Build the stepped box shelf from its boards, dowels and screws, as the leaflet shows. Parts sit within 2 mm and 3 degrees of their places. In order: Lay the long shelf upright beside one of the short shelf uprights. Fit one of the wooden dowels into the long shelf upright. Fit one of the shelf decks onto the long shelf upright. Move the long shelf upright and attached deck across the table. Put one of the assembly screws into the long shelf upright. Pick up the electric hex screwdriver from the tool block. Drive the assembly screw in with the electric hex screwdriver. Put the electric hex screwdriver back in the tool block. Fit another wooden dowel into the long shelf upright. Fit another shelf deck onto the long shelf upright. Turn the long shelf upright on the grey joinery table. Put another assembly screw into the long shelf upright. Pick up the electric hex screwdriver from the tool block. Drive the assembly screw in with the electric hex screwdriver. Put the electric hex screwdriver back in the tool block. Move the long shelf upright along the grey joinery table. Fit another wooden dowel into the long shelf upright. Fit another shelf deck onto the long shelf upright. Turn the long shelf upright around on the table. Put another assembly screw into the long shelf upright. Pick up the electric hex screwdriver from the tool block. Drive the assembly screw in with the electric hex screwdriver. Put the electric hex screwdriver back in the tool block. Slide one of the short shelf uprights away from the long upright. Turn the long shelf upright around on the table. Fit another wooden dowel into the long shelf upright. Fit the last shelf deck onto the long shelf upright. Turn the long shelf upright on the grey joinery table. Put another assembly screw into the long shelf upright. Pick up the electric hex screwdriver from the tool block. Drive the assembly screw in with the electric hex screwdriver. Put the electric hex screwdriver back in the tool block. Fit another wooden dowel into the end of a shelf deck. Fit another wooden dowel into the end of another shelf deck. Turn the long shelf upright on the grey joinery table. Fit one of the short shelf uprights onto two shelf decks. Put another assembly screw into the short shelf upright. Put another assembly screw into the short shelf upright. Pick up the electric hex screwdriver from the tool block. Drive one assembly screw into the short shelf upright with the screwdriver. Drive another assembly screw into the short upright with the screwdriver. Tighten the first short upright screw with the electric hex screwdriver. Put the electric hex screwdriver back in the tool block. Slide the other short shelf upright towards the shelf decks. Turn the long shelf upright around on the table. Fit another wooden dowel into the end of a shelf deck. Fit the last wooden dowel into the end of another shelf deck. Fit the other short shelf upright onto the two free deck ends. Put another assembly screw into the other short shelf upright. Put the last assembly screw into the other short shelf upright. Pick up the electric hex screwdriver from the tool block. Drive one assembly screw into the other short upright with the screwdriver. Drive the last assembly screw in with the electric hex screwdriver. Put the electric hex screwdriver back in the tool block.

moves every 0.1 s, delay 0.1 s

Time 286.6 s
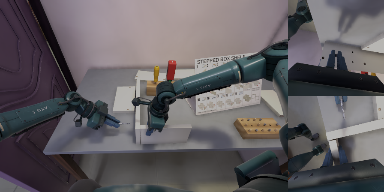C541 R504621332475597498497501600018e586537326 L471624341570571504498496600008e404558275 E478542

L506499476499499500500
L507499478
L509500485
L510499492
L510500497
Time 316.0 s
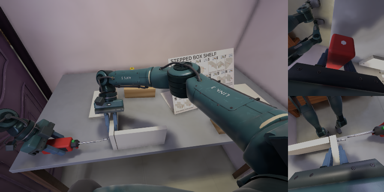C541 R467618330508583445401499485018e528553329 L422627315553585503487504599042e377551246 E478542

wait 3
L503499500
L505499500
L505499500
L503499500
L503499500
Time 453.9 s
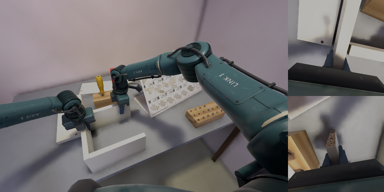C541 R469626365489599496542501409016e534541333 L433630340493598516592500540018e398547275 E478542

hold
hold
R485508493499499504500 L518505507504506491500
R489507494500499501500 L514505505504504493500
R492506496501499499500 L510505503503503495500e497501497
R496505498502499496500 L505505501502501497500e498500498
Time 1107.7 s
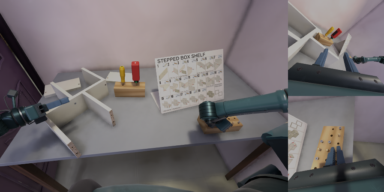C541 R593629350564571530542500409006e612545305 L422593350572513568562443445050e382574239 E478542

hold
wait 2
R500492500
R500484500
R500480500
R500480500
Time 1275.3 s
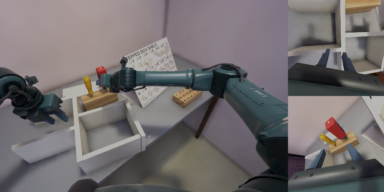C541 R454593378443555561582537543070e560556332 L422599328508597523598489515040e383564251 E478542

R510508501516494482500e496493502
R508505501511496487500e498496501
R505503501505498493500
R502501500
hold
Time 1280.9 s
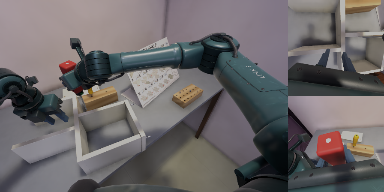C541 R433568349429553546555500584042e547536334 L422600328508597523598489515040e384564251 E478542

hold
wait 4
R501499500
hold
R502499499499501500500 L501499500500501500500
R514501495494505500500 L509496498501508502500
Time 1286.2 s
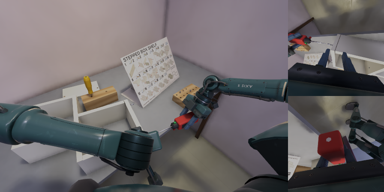C541 R542624344454584473541494409042e612548304 L497605310502585553403516479040e423545287 E478542

hold
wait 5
L503495509492499499500
L507489518484498498500
L507484522477497496500
L506483521472496495500e507500502
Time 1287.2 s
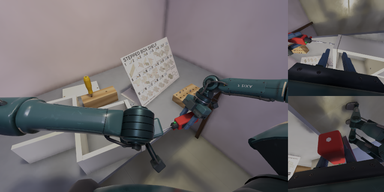C541 R542624344453584473541494409042e612548304 L499602315503592539404514475040e423544287 E478542

L502485518469496495500e512504503
L499491515469497495500e516509503
L494499515470497494500e518511503
L491507515472496495500
R500500500 L490510514477497497500
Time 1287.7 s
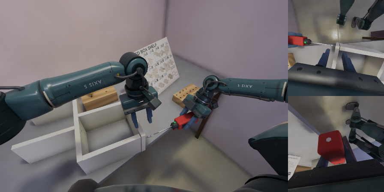C541 R542624344453584473541494409042e612548305 L498597324512598484408505462040e430546289 E478542

L492511511483498498500
L496507506491498499500
hold
L499500501501500500500
hold
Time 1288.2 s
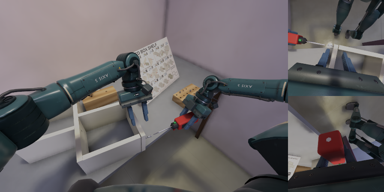C541 R542624344453584473541494409042e612548305 L496600328516592464409500459040e440549290 E478542

L499500500
hold
hold
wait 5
L500513500
L500527501501499501500
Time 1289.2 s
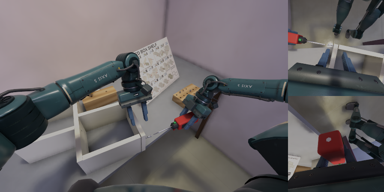C541 R542624344453584473541494409042e612548305 L496601328516592465409500459040e439549290 E478542

L500535500
L500536500
L500534500
L501527500
L500515500
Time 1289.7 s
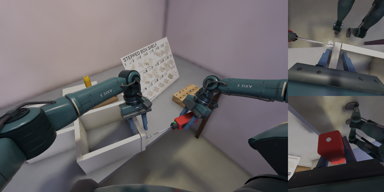C541 R542624344453584473541494409042e612548305 L496618328515592465409499458040e442557288 E478542

L500505500
hold
hold
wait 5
R499497498 L500500500500500500460
R498496496
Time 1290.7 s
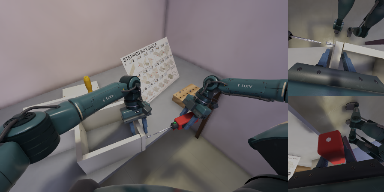C541 R542624344453584473541494409042e612548305 L496622328515593465409499458039e443559288 E478542

hold
hold
hold
hold
hold
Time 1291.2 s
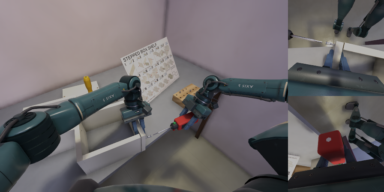C541 R542624343453584473541494409042e612548304 L496622328515593465409499458018e443559288 E478542

hold
hold
hold
hold
L500500499500500500500
hold
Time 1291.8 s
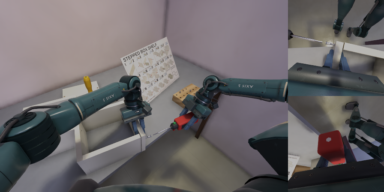C541 R542624343453584473541494409042e612548304 L496622328515593465409499458018e443559288 E478542

hold
R497499498
R495499497
R495499497
R497499498
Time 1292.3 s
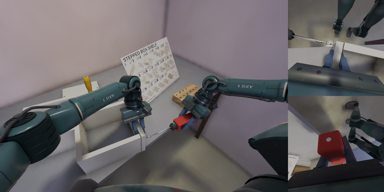C541 R541624342453584473541494409042e612548304 L496621328515593465409499458018e443559288 E478542

R497498499
R497498499
R497498499
R498499498
R498499498
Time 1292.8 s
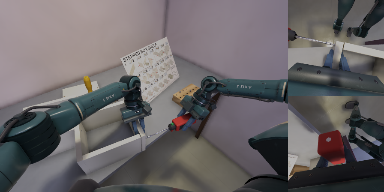C541 R539624342454584473541494409042e612548304 L496621328515593465409499459018e443559288 E478542

R498499499 L500500500
R497499499 L501500500
R497499499 L502500501
L503500501500499499500
R496499498
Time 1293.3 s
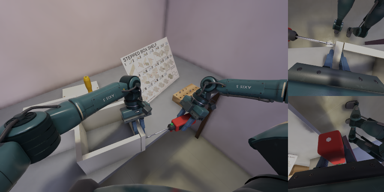C541 R539624341454585474541494409042e612548305 L496622328515592465409499459018e443559288 E478542

L504500502501498499500
R496499498 L505500502
hold
hold
hold
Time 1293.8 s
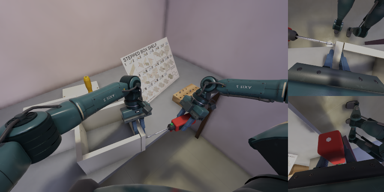C541 R539623341454585474541495409042e612548305 L496622328515593465409499459018e444559288 E478542

hold
R496500498
hold
R495500498
hold
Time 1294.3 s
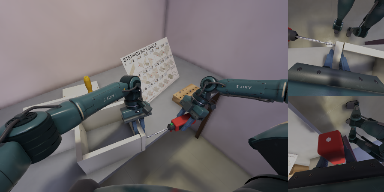C541 R539623341454585474541495409042e612548305 L496622328515593465409499459018e444559288 E478542

R495500497
R494499497
hold
L506500502
R494500497
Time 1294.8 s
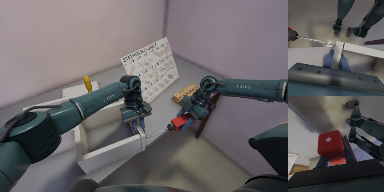C541 R538623341454585474541495409042e612548305 L496622328515592465409499459018e444559288 E478542

hold
R493500497
hold
hold
hold
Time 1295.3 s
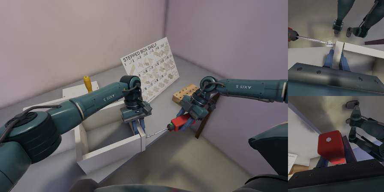C541 R538623341454585474541495409042e612548305 L496622328515593465409499459018e444559288 E478542

R497500499 L503500501501499499500
R501500500 L501500500500500499500
R505500502 L500500500500500500500
R509500504
R512500505
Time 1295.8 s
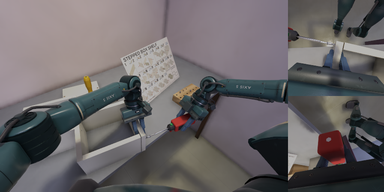C541 R538623341453584474542495409042e612548305 L496621328515592465409499459018e444559288 E478542

R510500504
hold
R502499501
hold
hold
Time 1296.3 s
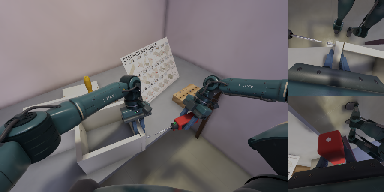C541 R542624343453584473541494409042e613548304 L496621328515592465409499458018e443559288 E478542

hold
hold
hold
hold
hold
R499499500
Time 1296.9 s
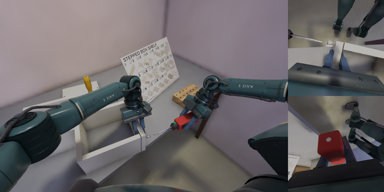C541 R542624343453584473541494409042e613548304 L496621328515592465409499458018e444559288 E478542

R498499499
hold
hold
hold
hold
